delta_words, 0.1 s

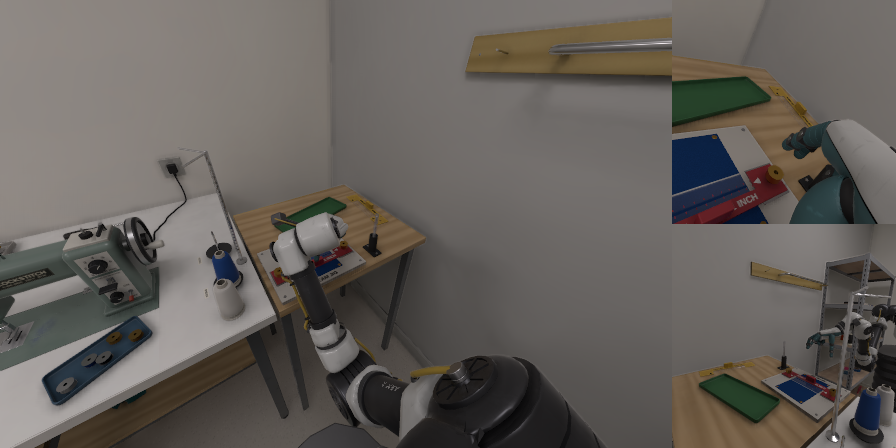R -35 420 510, -11 94 32, 31 -28 91, 96, tips 15 -12 123, 24 105 124, 6 106 125, -10 39 70, -22 39 62. Base. Head -38 35. Camera 567, 0 57 82, 100 0 0

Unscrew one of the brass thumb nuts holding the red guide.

R right 1 down 1 away 1 tipnear 1 close 7t500510501i500486501m500489500r500501496l501500499 B500500500
